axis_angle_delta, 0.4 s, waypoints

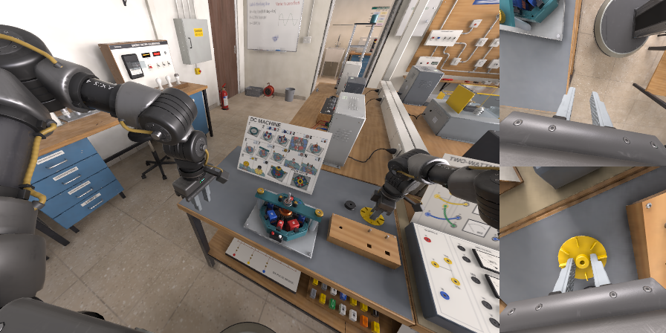R 638 -424 19, 0 0 -100, -91 41 0, 29. L 421 221 217, 0 0 -100, -94 34 0, 29. Base. Camera 133 16 631, 75 15 -65, 19 -98 0

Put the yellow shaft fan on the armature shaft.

right position: 0.0 0.0 0.0; gripper: 0.0
left position: 0.0 0.0 0.0
